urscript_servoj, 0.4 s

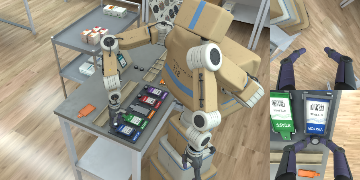R joints 85 21 -116 91 -63 -6 130, 377 -201 37, 0 -1 -100, 87 50 0, 22, tips 0 -19 145, 0 20 145. L joints 139 -17 146 126 36 19 73, 324 333 226, 0 0 -100, 22 98 0, 53, tips 0 35 146, 0 -35 147. Torso joints 620. Base. Camera 822 740 1204, -39 -64 -66, -85 52 0
servoj([1.4857, 0.3659, -2.0159, 1.5918, -1.0984, -0.0994, 2.2743]) # right
rq_move(210) # right
set_thumb([0.000, -0.019, 0.145]) # right
set_index([0.000, 0.020, 0.145]) # right
servoj([2.4259, -0.3001, 2.5495, 2.2002, 0.6264, 0.3326, 1.2736]) # left
rq_move(147) # left
set_thumb([0.000, 0.035, 0.146]) # left
set_index([0.000, -0.035, 0.147]) # left
set_torso([0.620])
set_base([0.000, 0.000, 0.0000])

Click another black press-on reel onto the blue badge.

servoj([1.4790, 0.3648, -2.0184, 1.5843, -1.0931, -0.1019, 2.2691]) # right
rq_move(238) # right
set_thumb([0.000, -0.011, 0.142]) # right
set_index([0.000, 0.007, 0.140]) # right
set_base([0.000, 0.000, -0.0006])
